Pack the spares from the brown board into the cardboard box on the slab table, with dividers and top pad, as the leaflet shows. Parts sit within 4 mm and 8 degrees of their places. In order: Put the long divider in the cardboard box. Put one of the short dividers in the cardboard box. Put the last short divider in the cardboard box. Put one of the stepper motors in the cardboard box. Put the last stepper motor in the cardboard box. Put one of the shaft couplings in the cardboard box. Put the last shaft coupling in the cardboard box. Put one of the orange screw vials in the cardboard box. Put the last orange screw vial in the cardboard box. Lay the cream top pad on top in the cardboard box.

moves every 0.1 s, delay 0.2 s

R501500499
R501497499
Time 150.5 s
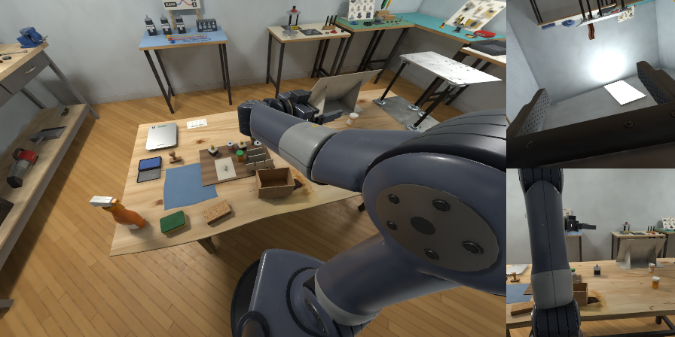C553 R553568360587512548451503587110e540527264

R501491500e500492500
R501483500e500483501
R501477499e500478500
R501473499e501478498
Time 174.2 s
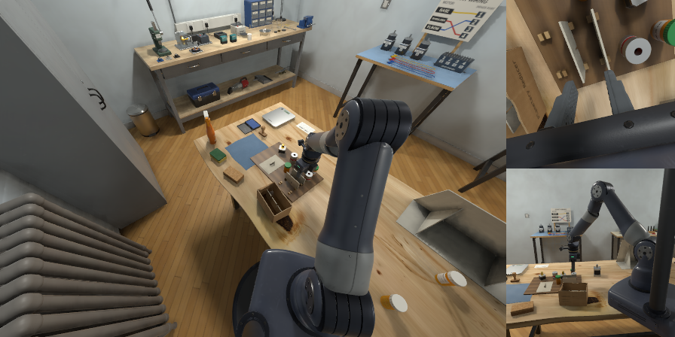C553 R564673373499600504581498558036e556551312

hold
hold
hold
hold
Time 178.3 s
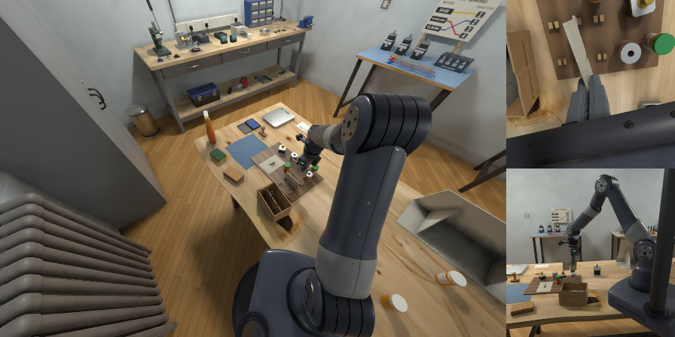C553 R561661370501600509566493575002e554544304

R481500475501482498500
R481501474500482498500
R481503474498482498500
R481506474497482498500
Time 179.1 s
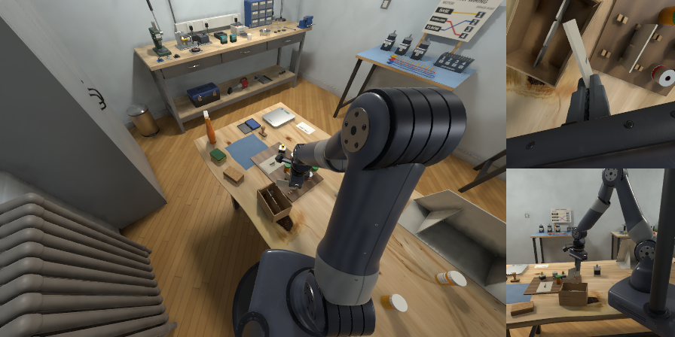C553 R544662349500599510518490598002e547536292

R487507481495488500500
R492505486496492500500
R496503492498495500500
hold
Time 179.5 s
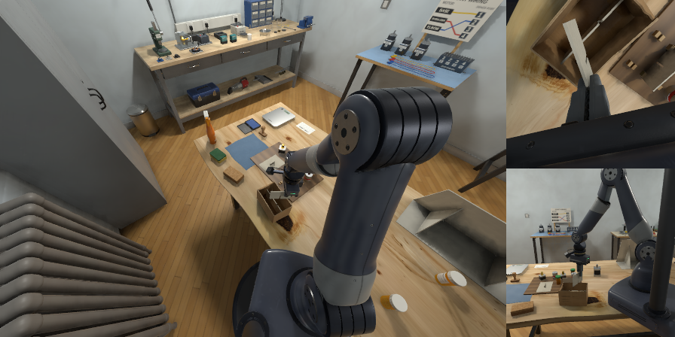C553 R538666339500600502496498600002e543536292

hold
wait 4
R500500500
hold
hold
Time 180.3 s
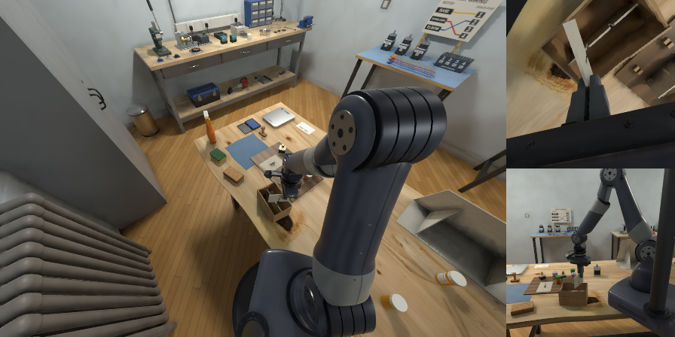C553 R536667337500600500492500600002e543536292

hold
R501505500
R500510500
R500511500
R500509499500498500500
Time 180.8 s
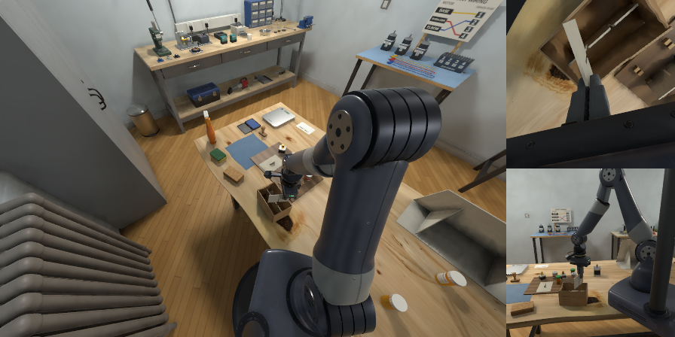C553 R536668338500600500492500600002e542537293

R500506500500495500500
R500504501500492500500
R500503501500490500500
R500503501500489500500
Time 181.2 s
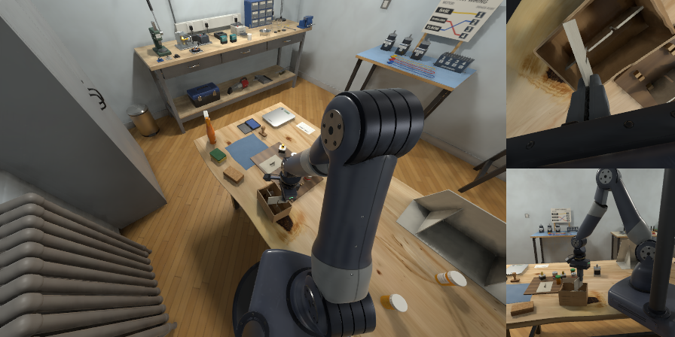C553 R536672338500600500487500599002e542539297

R500503501500489500500
R500503501500489500500
R500502502500489500500
R500502502500489500500
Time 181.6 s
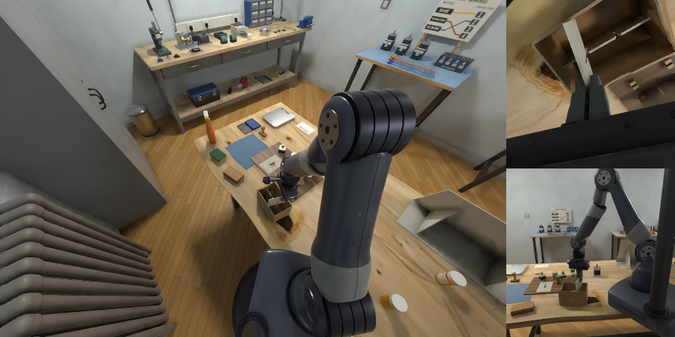C553 R536674339500600500471500596002e542540299

R500503501500490500500
R500503501500491501500
R500505501501494501500
R501508500501497500500
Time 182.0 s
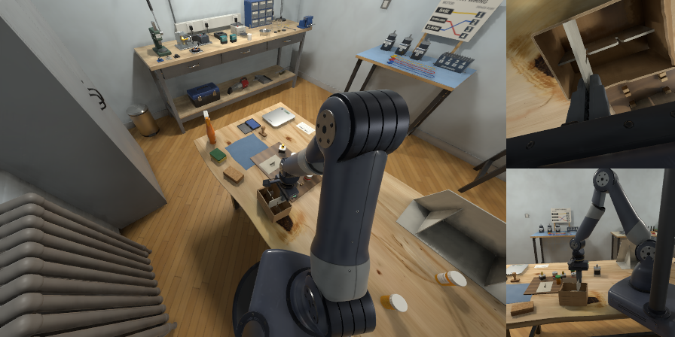C553 R535675340500600499456501590002e541541300

R501512499
R500516499
R500519499
R501522499
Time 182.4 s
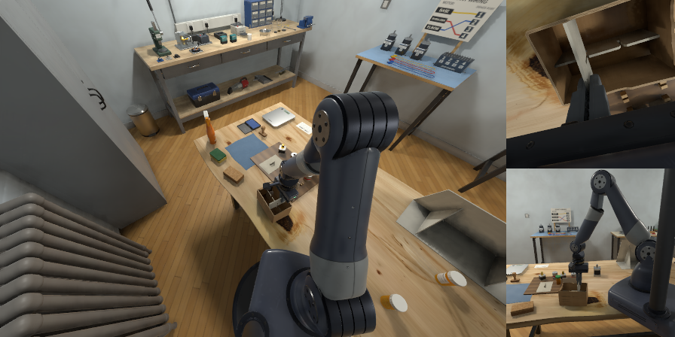C553 R536679340500600500452500588002e541544303

R501523499
R501520499
R500515499
R500510499
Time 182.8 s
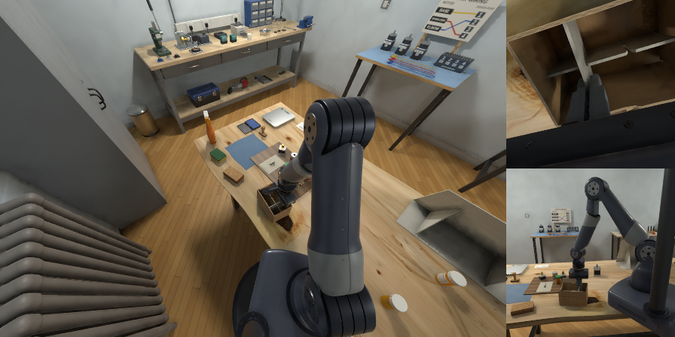C553 R536689340500600500452500588002e540550311

R500505499
hold
hold
R501499499
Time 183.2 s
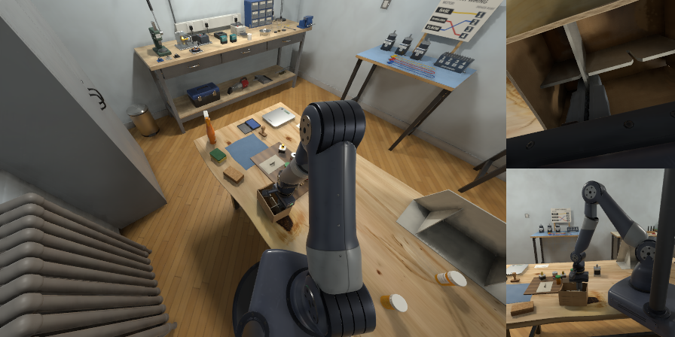C553 R535693340500600500452500588002e539553314

hold
hold
R500500499
R500500499500500500511
hold
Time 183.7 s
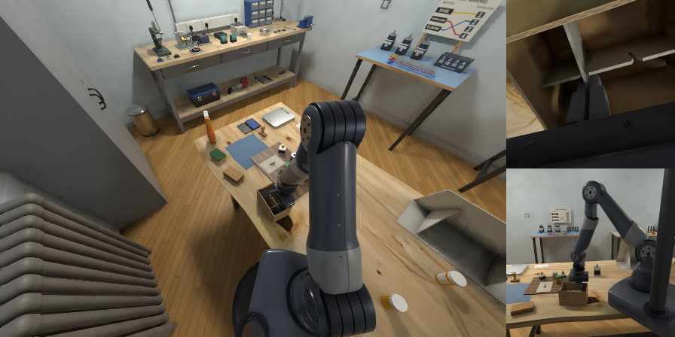C553 R535693340500600500452500588002e540553314

hold
hold
R501496500
R501490499
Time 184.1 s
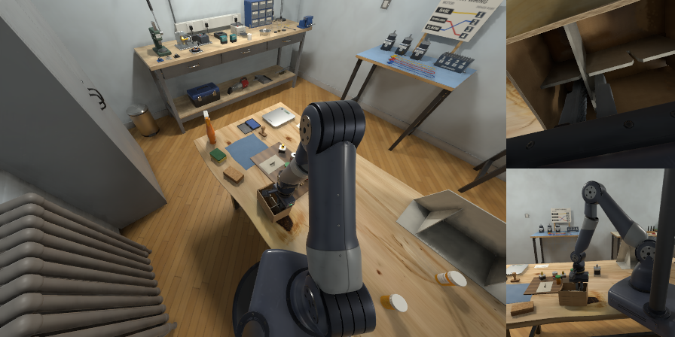C553 R535693340500600500452500588013e539553314

R500481499
R500470499
R501463500500501500500
R503460502501504500500
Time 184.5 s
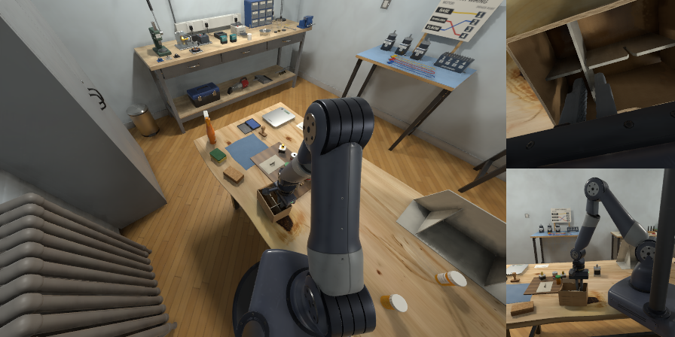C553 R535687340500600500452500588013e540550311

R505464506502508500523
R508475510503512500500
R510487513503516501500
R510495513504517501500
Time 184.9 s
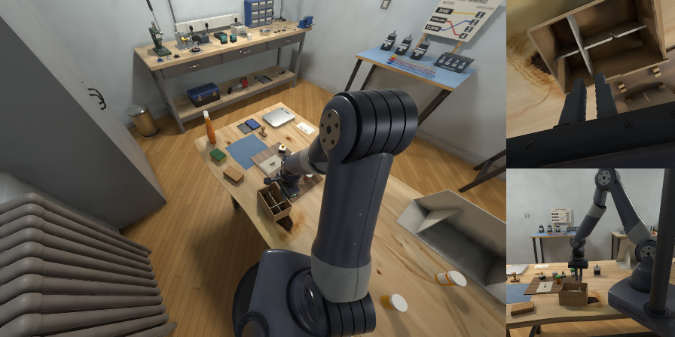C553 R537671342500600502460498592019e542540299

R510499513504517501500
R510500513504517501500
R511500514503517502500
R510501513502517502500
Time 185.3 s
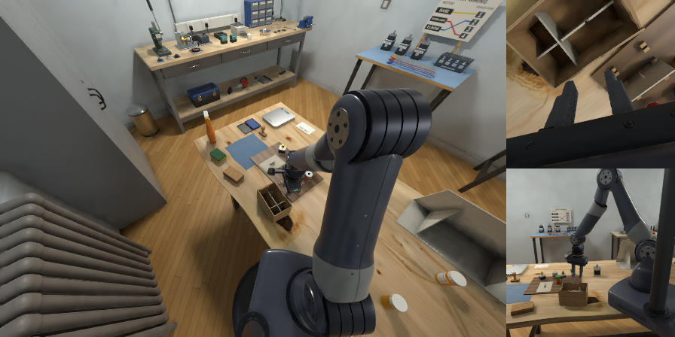C553 R541669348500600508485492598036e544539297

R510501512502518502500
R510501513501518502500
R510502512500517502500
R510502512500517501500
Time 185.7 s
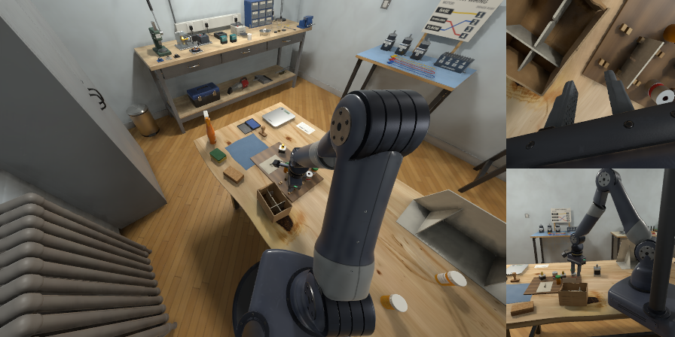C553 R545670354499599511511489599036e547541300

R511502512499517501500
R510502512498517502500
R510502512498518502500
R510503511498518501500
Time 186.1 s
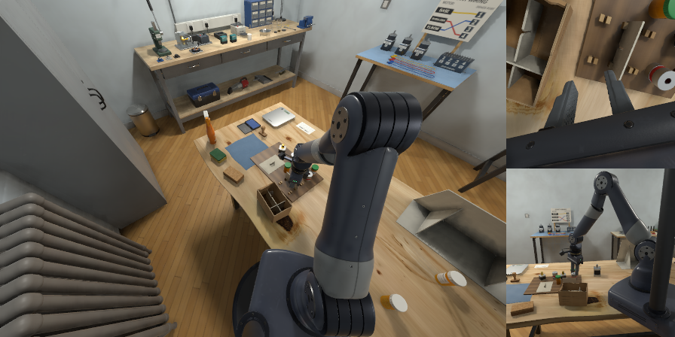C553 R549671359500600510536491593036e549543303

R510502511498517501500
R510502511497517501500
R511502512497517501500
R510503511497516501500
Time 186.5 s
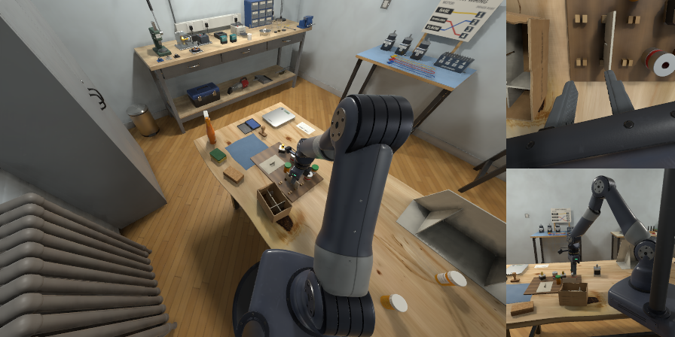C553 R553672365500600506560495580036e551547308

R508502509497515501500
R506502506497511500500
R505501504499507500500
R503500502500503500500
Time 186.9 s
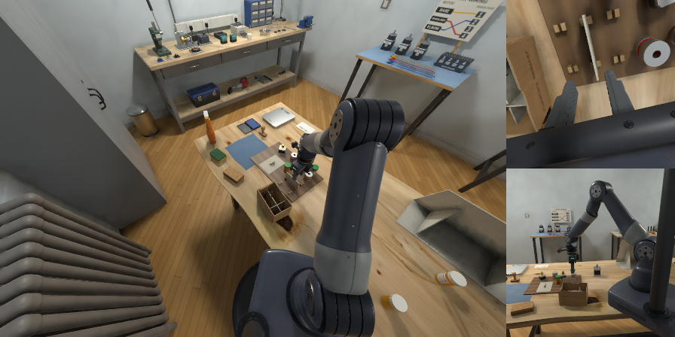C553 R557673369500600501577500564036e553551312

R501499500500501500500
hold
hold
hold
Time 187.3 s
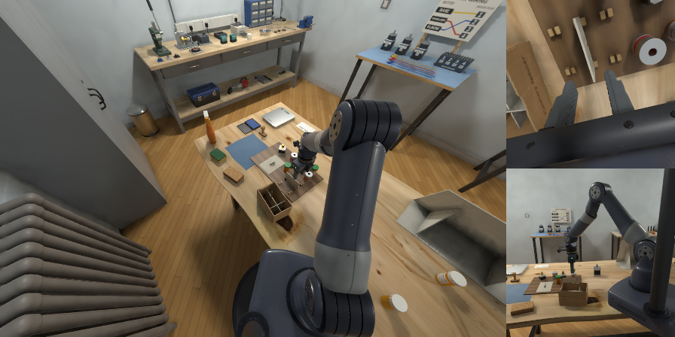C553 R558674370500600500580500560036e554552313

R500511499500500500488
R500523499
R500528499
R500525499
R500521499
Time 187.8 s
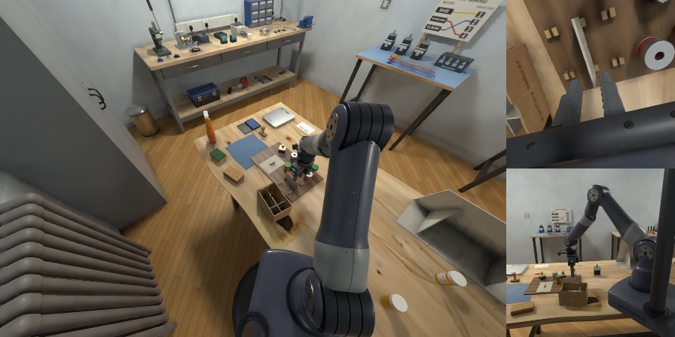C553 R558680370500600500580500560024e554555316

R500518499
R500513499
R500508499
R501504499
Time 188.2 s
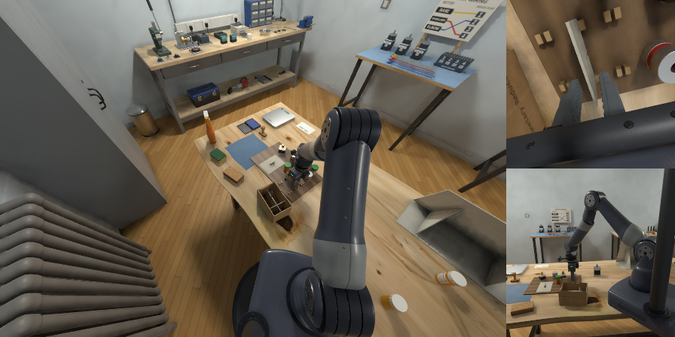C553 R558689370500600500580500560024e554561321

hold
hold
R500499499500500500476
hold
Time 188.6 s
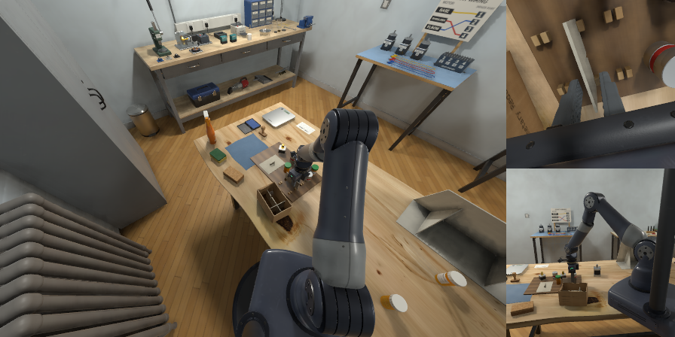C553 R558691370500600500580500560024e554563322

R500499499
hold
hold
hold
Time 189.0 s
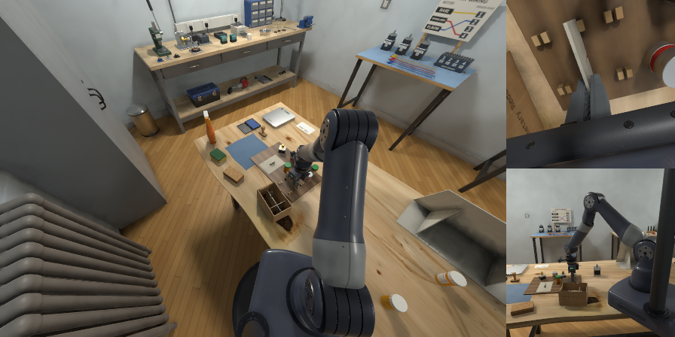C553 R558691370500600500580500560003e554563322

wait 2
R500495499
R500490499
R500488499
R500487499
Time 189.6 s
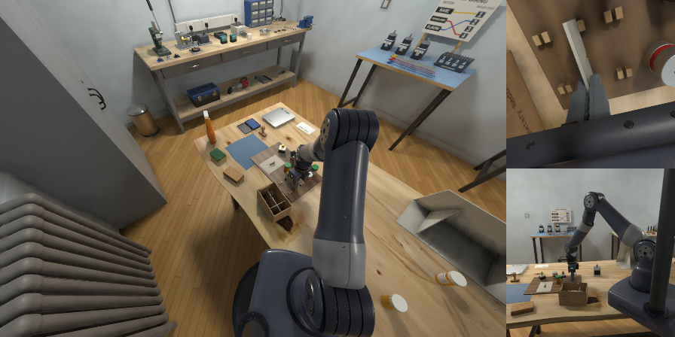C553 R558690370500600500580500560002e554563322

R500479499
R501470499
R500460498500499500500
R497455496500496500500
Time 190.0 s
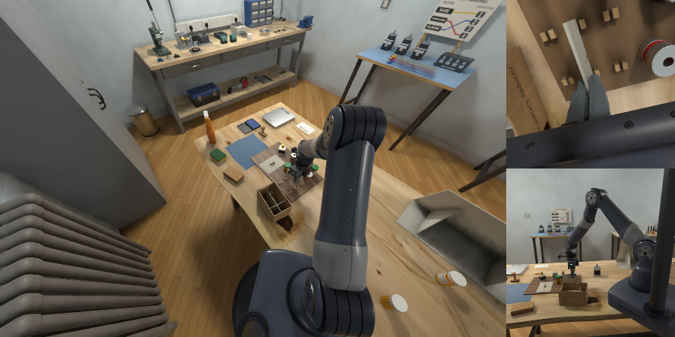C553 R558682370500600500580500560002e554558319

R491459492500491500500
R486468488500485500500
R484479486500483500500
R484487486499482500500
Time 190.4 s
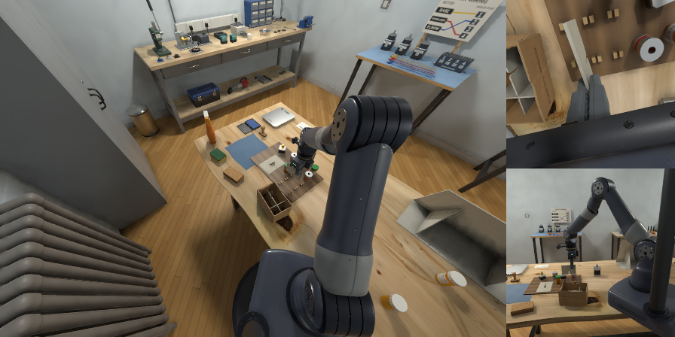C553 R555665368500600500573500568002e552548309

R484493486499482500500
R483496486500483501500
R484499486501483501500
R484502485500482500500
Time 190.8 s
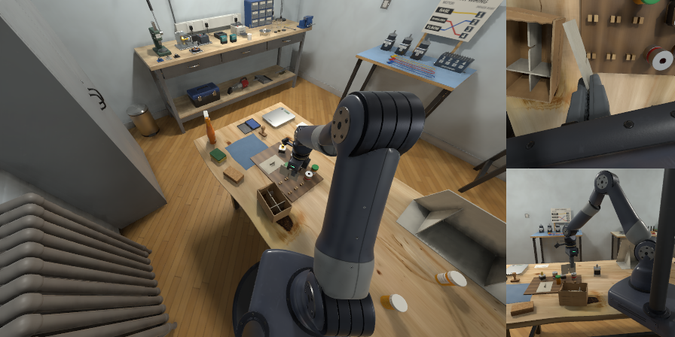C553 R548660362500600499553500585002e549543302

R484503485500483500500
R483505486500483500500
R484506486500483500500
R484507486500483501500
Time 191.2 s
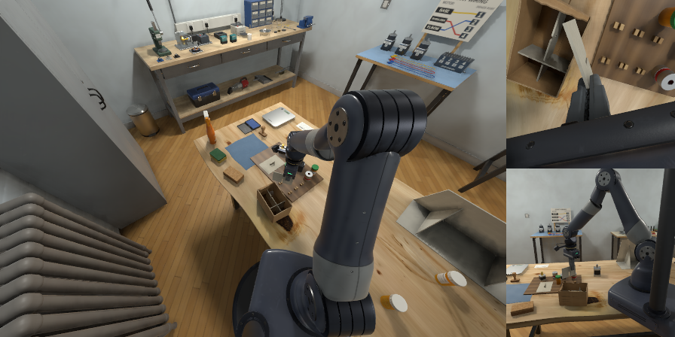C553 R541661356500600500529500596002e545541299

R484508486500483501500
R485509488500484500500
R488507490500487500500
R492505493500491500500
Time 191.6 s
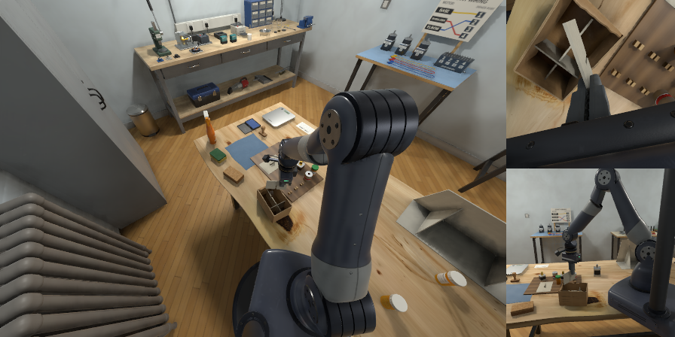C553 R534664352499600500507500600002e542540298

R496502495
hold
hold
hold
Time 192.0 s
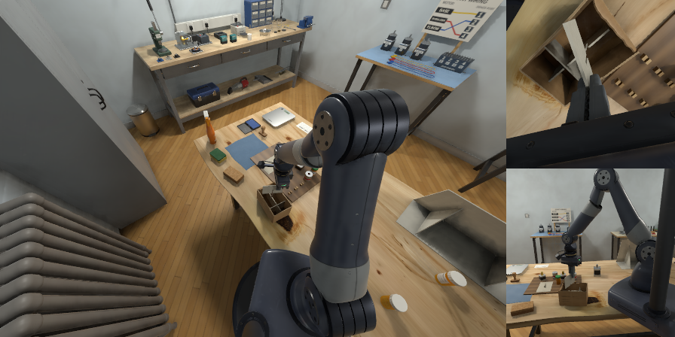C553 R530667348500600500492500600002e540540298

R501505499
R501511499
R501512499500499501500
R500509500501498501500
R500506500501495500500
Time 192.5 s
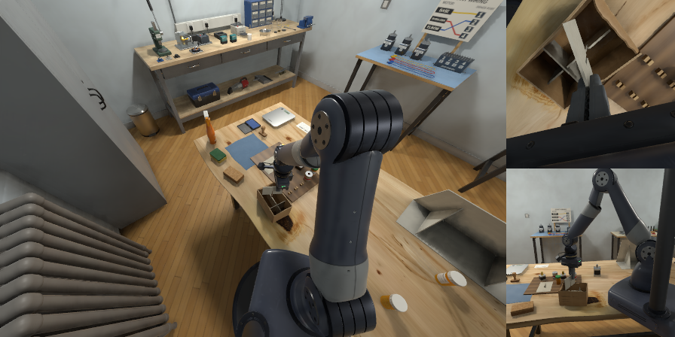C553 R530670348500600499492501600002e539542300

R500503501500492500500
R500502502500490500500
R500502502500489500500
R500503501500489500500
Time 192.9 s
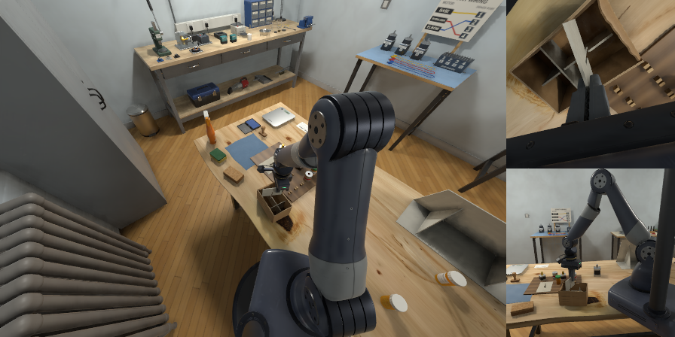C553 R530672349499600500484500599002e539543302

R500503501500489500500
R500503501501489500500
R500503501501489500500
R500503501500489500500
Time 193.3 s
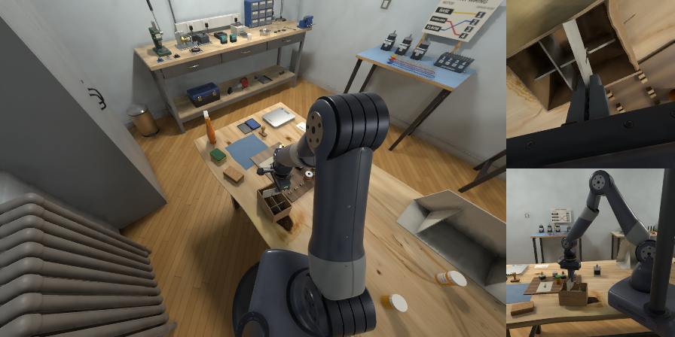C553 R530674350499600500467500594002e539544304

R500503501500490500500
R500505500500494500500
R501508500
R501512500500499500500
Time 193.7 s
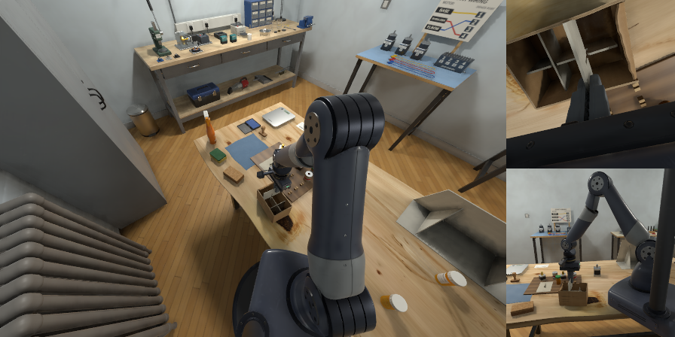C553 R530676351500600500453500588002e538546305

R501515500
R500519499
R500522499
R501523499
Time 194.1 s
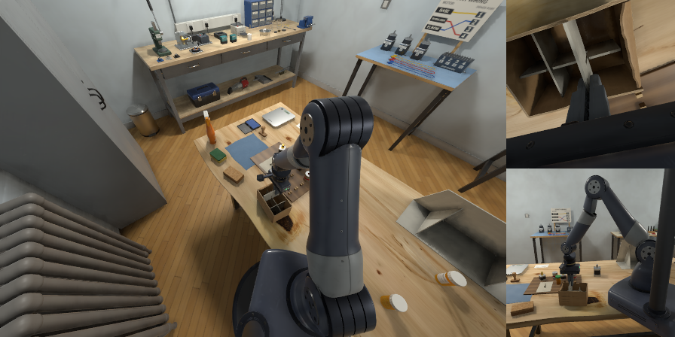C553 R530682351500600500452500588002e538549309

R501520499
R501515499
R500510499
hold
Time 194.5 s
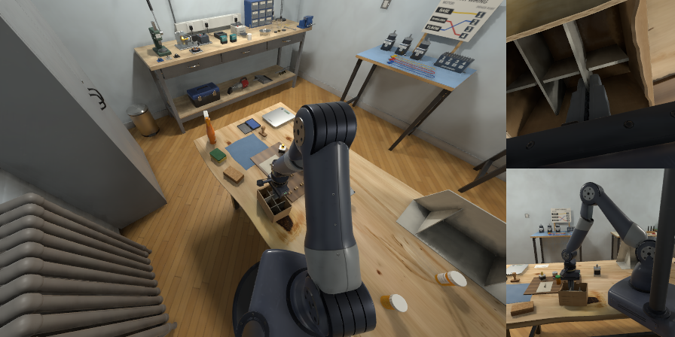C553 R530691351500600500452500588002e537555315

hold
R501500499
hold
R501500499500500500511
hold
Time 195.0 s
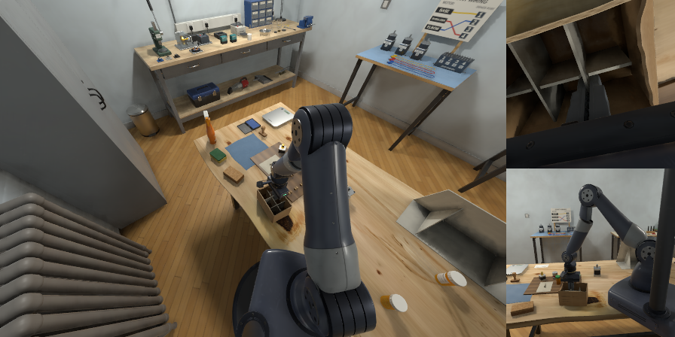C553 R530693351500600500452500588002e536557317

hold
hold
R500498499
R500492499
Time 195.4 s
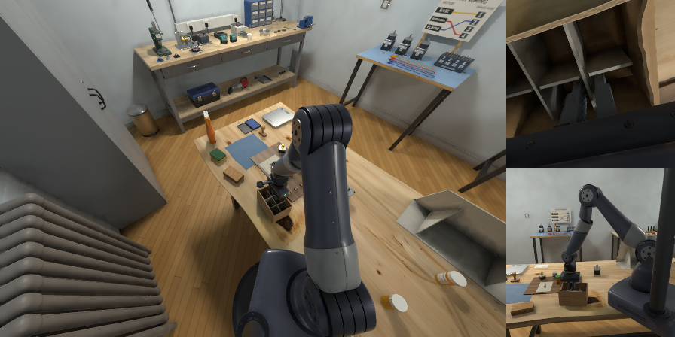C553 R530693351500600500452500588013e536557317

R501483499
R501472499
R501464499
R503459502501502500500
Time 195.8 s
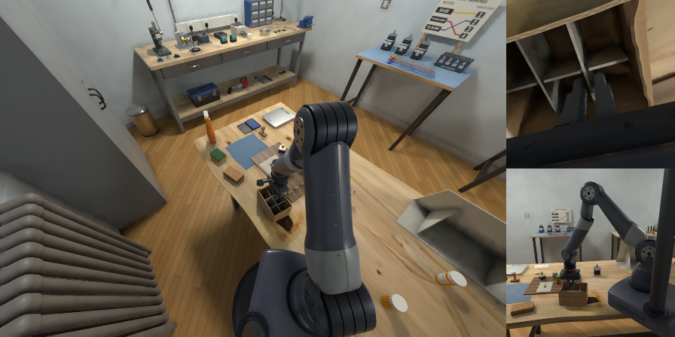C553 R530688351500600500452500588013e537554315

R506458506503505500517
R511470512505510501500
R516483518507514501500
R518493521508515502500
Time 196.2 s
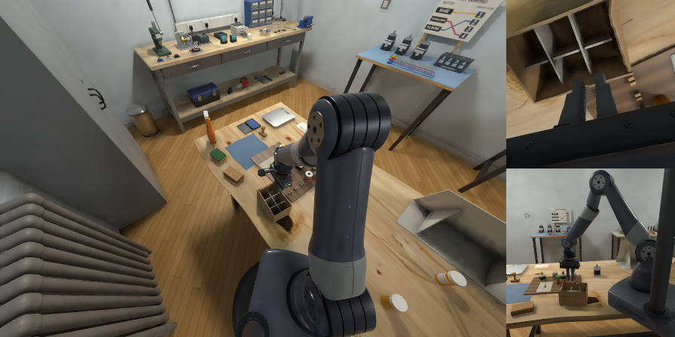C553 R531673352500600502455498589014e539544304

R518497521508516502500
R519499521507516503500
R518500520507516503500
R519500521507516504500
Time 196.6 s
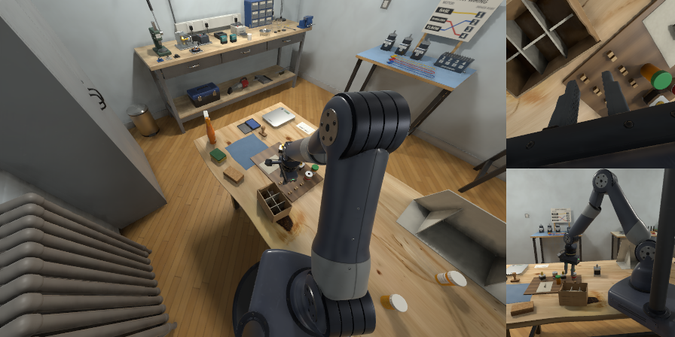C553 R539668362499599515479486597030e543543302

R519499521506516505500
R519500521505516506500
R518501521504516507500
R518501520503516508500
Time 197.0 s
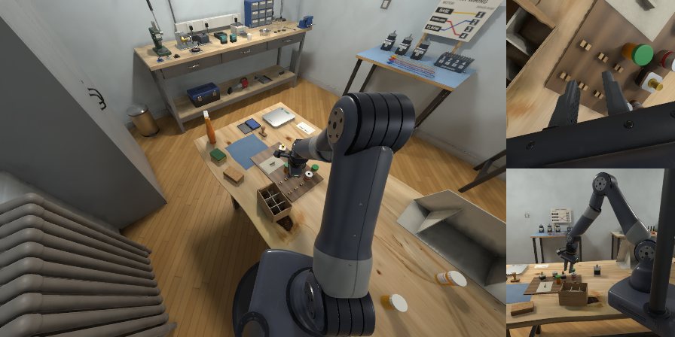C553 R547668371497597524504476597030e548544305

R518501519501516508500
R518501519500515509500
R517502519499514509500
R517502519497514510500
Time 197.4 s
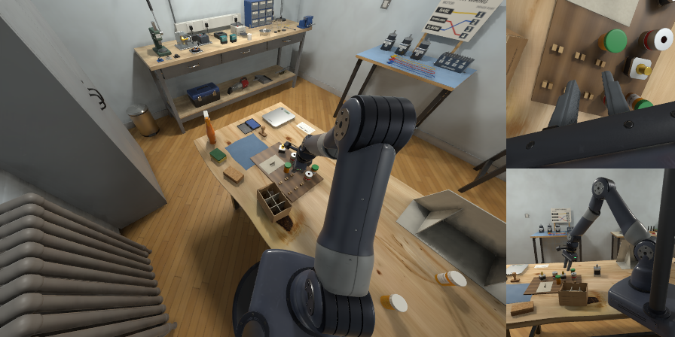C553 R554669381491596528530476592030e553548309

R517503518496514510500
R518505519496514510500
R519507520496514510500
R521513523496513509500
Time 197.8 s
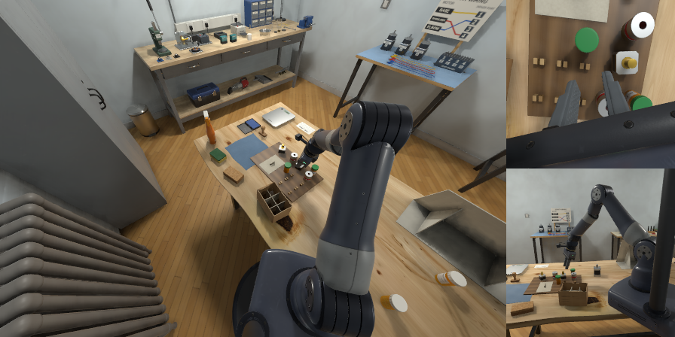C553 R561671389483595526552487584030e560554314

R522518524496511508500
R519519520498507505500
R513515513500503502500
R506507505500501500500
